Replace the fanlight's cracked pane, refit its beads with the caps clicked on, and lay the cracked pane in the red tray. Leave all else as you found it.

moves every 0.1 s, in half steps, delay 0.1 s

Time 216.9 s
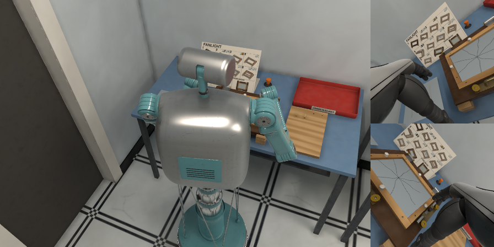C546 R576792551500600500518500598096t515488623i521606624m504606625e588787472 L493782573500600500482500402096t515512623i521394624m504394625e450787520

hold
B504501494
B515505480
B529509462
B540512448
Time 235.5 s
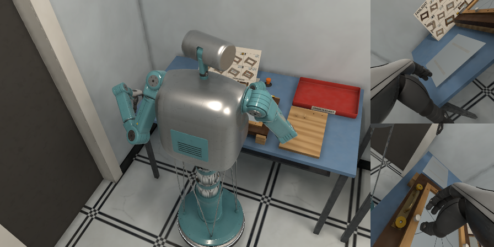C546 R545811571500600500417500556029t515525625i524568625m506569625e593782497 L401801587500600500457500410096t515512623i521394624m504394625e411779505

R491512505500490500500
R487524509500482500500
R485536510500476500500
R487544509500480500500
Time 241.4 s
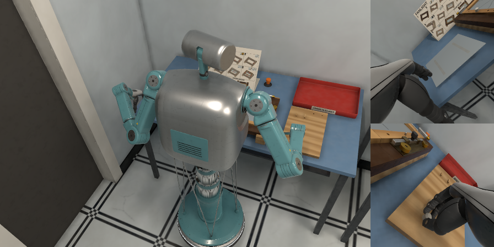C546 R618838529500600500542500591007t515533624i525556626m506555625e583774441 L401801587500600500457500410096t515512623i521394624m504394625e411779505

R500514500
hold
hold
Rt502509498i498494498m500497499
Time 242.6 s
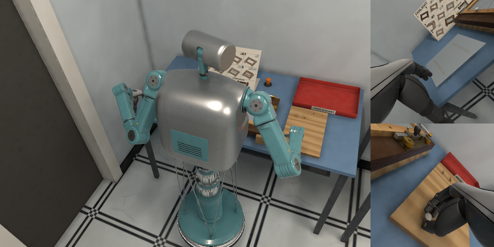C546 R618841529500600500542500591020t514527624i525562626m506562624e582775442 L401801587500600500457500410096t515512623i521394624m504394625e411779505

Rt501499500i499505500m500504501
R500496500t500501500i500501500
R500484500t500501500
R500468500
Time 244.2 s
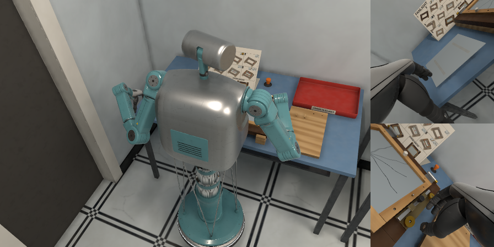C546 R596814566500600500525500597029t515524624i524569625m506569625e590783470 L401801587500600500457500410096t515512623i521394624m504394625e411779505

R446490595502488502500
R444494595502488502500
R444496593502488500500
R444496595502488500500
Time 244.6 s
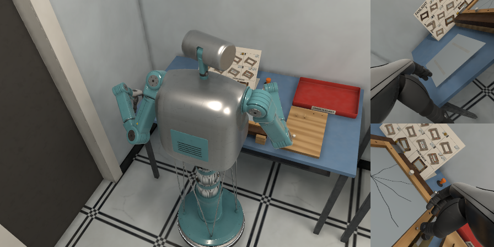C546 R585812586500600500516501599029t515524624i524569625m506569625e587786491 L401801587500600500457500410096t515512623i521394624m504394625e411779505

R446496595500488500500
R444496595500488500500
R444496595502488500500e489468587
R446500591502488500500e508454581
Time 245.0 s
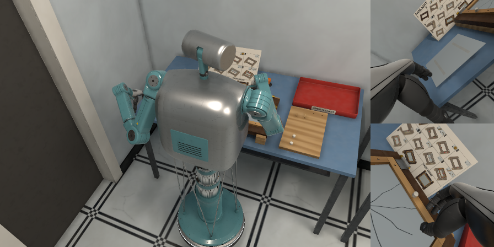C546 R573812606500600499508501600029t515524624i524569625m506569625e581783510 L401801587500600500457500410096t515512623i521394624m504394625e411779505

R453516582502490500500e508452573
R463534564502490500500e492466555
R480552534502492500500
R493558511
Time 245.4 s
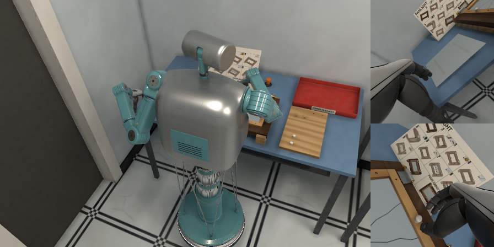C546 R564816621501600499500501600029t515525624i524569625m506569625e581774526 L401801587500600500457500410096t515512623i521394624m504394625e411779505

R500550498
R500532498
R500516498
hold
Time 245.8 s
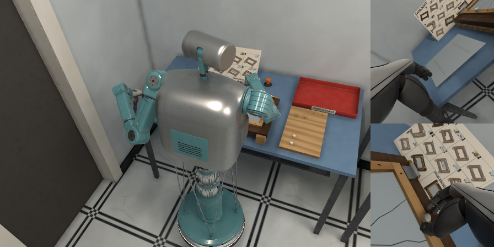C546 R564825622500600500499500600029t515525624i524569625m506569625e579775526 L401801587500600500457500410096t515512623i521394624m504394625e411779505

hold
R502500500t500504500i500497500m500496500
Rt500505500i500495500m500495500
Rm500495500
Rt500504500i500495500m500495500
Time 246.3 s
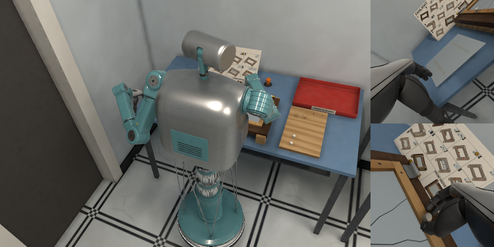C546 R564825621500600500499500600024t515527624i524567625m506566626e578775526 L401801587500600500457500410096t515512623i521394624m504394625e411779505

Rt500504500i500495500m500495500
Rt500504500i500495500m500495500
Rt500504500i500495500m500494500
Rt500499500i500495500m500494500
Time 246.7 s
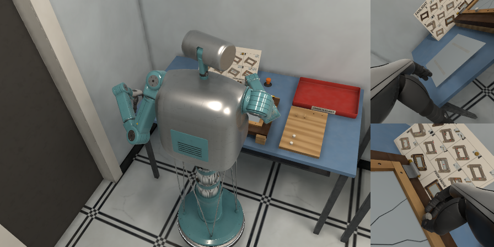C546 R564825621500600500499500600014t515531624i524561625m506560626e579775526 L401801587500600500457500410096t515512623i521394624m504394625e411779505

Ri500495500m500499500
Rt500504499i499499500m500498499
Rt501512497i499497498m500496497
Rt501517495i498495497m500493496
Rt501514496
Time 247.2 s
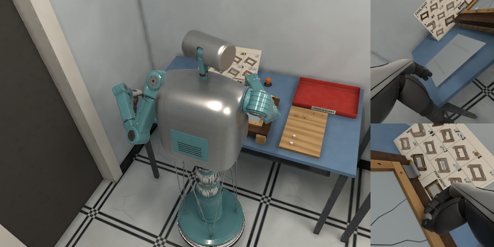C546 R564825621500600500499500600009t515533624i524557625m506557626e579775526 L401801587500600500457500410096t515512623i521394624m504394625e411779505

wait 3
R500492500
R500484500
R500478502t501514496i499493498m499493497
R500468500m499492497
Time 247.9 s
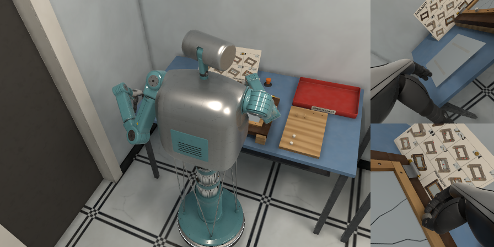C546 R564824621500600500499500600009t515533624i524558625m507557625e579775526 L401801587500600500457500410096t515512623i521394624m504394625e411779505

R500448498500502500500t501515495
R507430491500506500500
R528444461498510500500t501513496m500493497
R550474427498514500500t501515495i498492497
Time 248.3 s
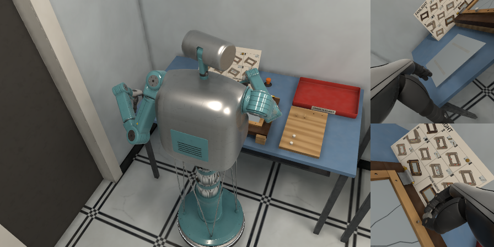C546 R564814621500600501501499600007t515534624i524558625m506556625e581774526 L401801587500600500457500410096t515512623i521394624m504394625e411779505

R562496406500514502500t501516494m499492496
R567502402500514502500t501517494i498491497m499491496
R567506402498514500500
R565506402498514500500
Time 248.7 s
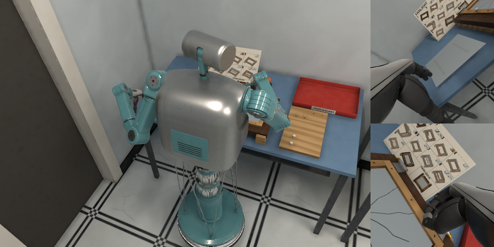C546 R576810604500600501510499599007t515535624i524557625m506556625e590779510 L401801587500600500457500410096t515512623i521394624m504394625e411779505

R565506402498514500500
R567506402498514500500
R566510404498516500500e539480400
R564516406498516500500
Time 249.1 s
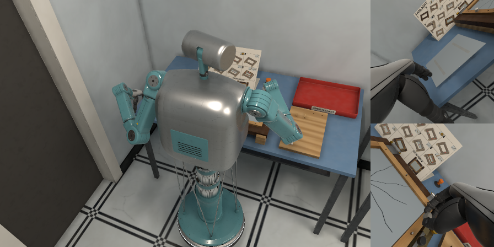C546 R590811584500600500520500598007t515535624i525557625m506556626e598779490 L401801587500600500457500410096t515512623i521394624m504394625e411779505

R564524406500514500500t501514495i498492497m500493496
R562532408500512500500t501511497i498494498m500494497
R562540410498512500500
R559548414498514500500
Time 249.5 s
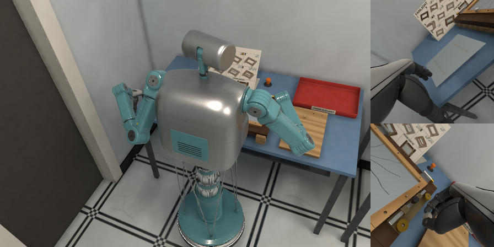C546 R603816564500600501530499595007t515534624i524557625m506556625e604773468 L401801587500600500457500410096t515512623i521394624m504394625e411779505

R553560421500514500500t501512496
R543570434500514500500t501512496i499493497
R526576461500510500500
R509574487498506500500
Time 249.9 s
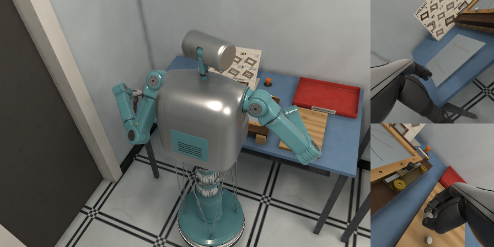C546 R614828548500600500539500592007t515534624i524557625m506555625e604767453 L401801587500600500457500410096t515512623i521394624m504394625e411779505

R500560498t501513496i498493498
R500538502t501512496i498494498
R500518500m500495498
hold
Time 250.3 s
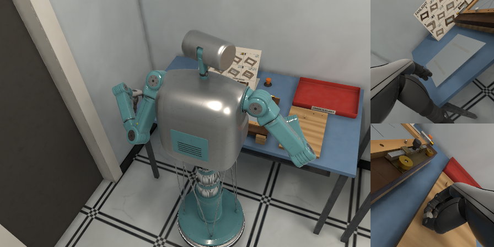C546 R615840546500600499542501591007t515535624i524557625m506556625e599771454 L401801587500600500457500410096t515512623i521394624m504394625e411779505

Rt500511497
hold
hold
Rt501506498i499497499m500497499
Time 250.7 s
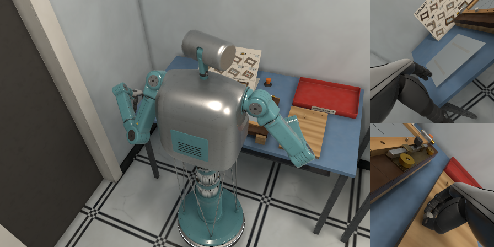C546 R615841546500600500542500591007t515534624i524557625m506556625e599772454 L401801587500600500457500410096t515512623i521394624m504394625e411779505

Rt501500500i500501500m500499500
Rt500499500m500501500
Rt500499500i500502500m500502500
Rt500498500i500502500m500503500
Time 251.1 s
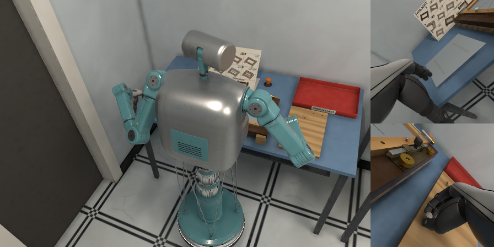C546 R615841546500600500542501591009t516533625i524559625m506556626e599772454 L401801587500600500457500410096t515512623i521394624m504394625e411779505

Rt500498500i500503500m500503500
Rt500492500i500508500m500511500
Ri500508500
Rt500495500
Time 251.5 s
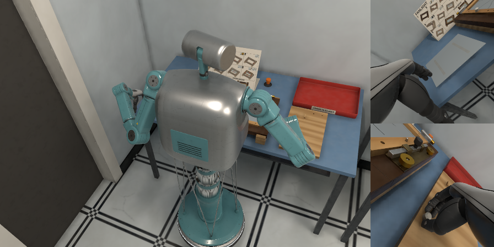C546 R615841546500600500542501591017t515530625i524563625m506561626e599772454 L401801587500600500457500410096t515512623i521394624m504394625e411779505

hold
hold
hold
R500494500
R500480500
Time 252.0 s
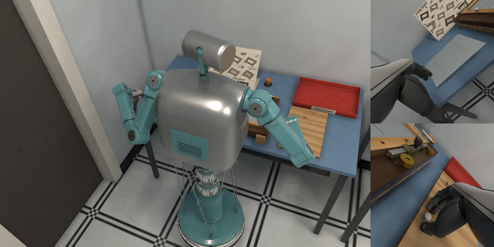C546 R615841546500600500542501591029t515525625i524569625m506569626e599772454 L401801587500600500457500410096t515512623i521394624m504394625e411779505

R500460500i499500500
R500436502502498500500
R487426511500494500500
R461426526500488500500
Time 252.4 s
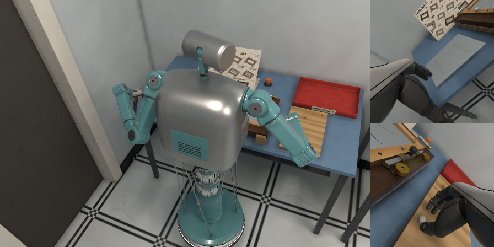C546 R615833546500600500541500591029t515525625i524569625m506569626e602769453 L401801587500600500457500410096t515512623i521394624m504394625e411779505

R437436544500486500500
R424444552500486500500
R417454558500486500500
R413464559500488500500
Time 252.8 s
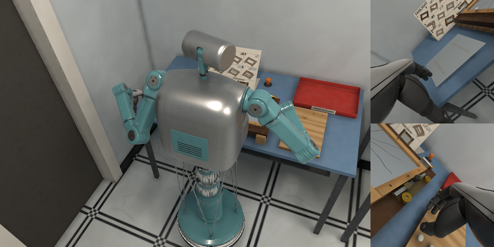C546 R604819554500600500533500594029t515525625i523569625m506569626e604769458 L401801587500600500457500410096t515512623i521394624m504394625e411779505

R411474561500488500500
R411484563500484500500
R411490563500482502500
R409496563500484502500
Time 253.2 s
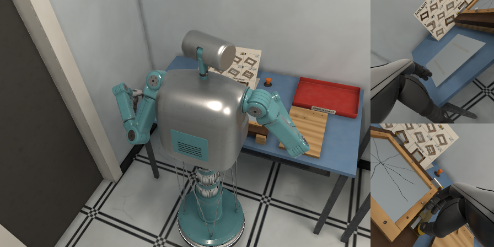C546 R586813566500600500524500597029t515525625i523569625m506569626e599778473 L401801587500600500457500410096t515512623i521394624m504394625e411779505

R409498563500486500500
R409498563500486500500
R409496563500486500500
R409496563502486500500
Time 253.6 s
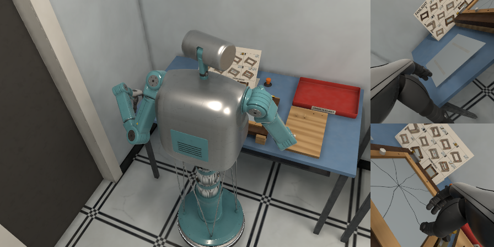C546 R567813580500600499513501599029t515525625i523569625m506569626e589785491 L401801587500600500457500410096t515512623i521394624m504394625e411779505

R409498563502486500500
R409498563500486500500e454496576
R409496563500486500500e470482579
R409496563502486502500e468478577
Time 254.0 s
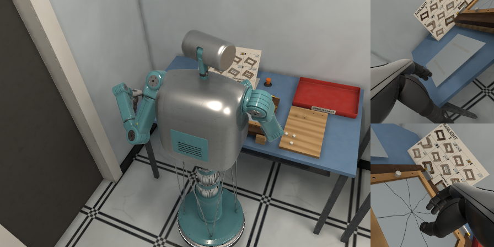C546 R548812593500600499503501600029t515525625i523569625m506569626e579786507 L401801587500600500457500410096t515512623i521394624m504394625e411779505

R411498561502486502500
R409498561500486500500
R413504559502484500500e453470565
R422520554502484502500e475460564
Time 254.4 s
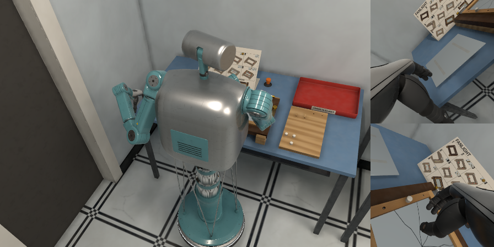C546 R529812606500600499493501600029t515525625i523569625m506569626e569781523 L401801587500600500457500410096t515512623i521394624m504394625e411779505

R446540539502488502500e497462550
R476556518e511474527
R496558502500496502500e517488510
R504546498500498502500e512494503
